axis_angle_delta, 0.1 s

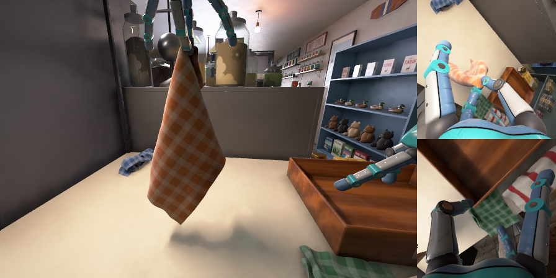R 416 -247 164, 26 0 -97, -97 0 -26, 60, tips 0 -36 123, 92 0 112, 0 37 123, -96 0 109. L 490 96 393, 61 0 -79, 79 2 61, 0, tips 0 -4 121, 76 0 122, 0 -12 126, -75 0 122. Base. Head 9 17. Camera 169 14 316, 94 14 -30, 15 -99 0

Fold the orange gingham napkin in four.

right position: 0.0 0.0 0.0; gripper: 6.0; thumb: 0.0 0.0 0.0; index: 0.4 0.0 -0.4; middle: 0.0 0.0 0.0; ring: -0.1 0.0 -0.1
left position: 0.0 0.0 0.0; thumb: 0.0 -1.1 -0.7; index: 0.0 0.0 0.0; middle: 0.0 2.6 -1.6; ring: 0.0 0.0 0.0
